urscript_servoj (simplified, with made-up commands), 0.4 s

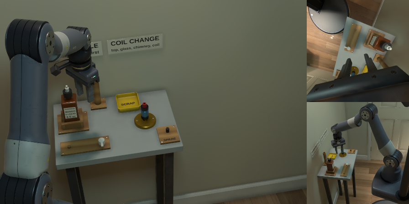R joints 5 37 81 0 62 32, 538 -42 198, 0 1 -100, 61 79 0, 41. Torso joints 543. Base. Camera -640 -400 1245, 74 8 -67, 9 -100 -2
servoj([0.0916, 0.6511, 1.4082, 0.0068, 1.0834, 0.5635])
rq_move(161)
set_torso([0.543])
set_base([0.000, 0.000, 0.0000])

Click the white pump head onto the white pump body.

servoj([0.1637, 0.6471, 1.5098, -0.0023, 0.9881, 0.1974])
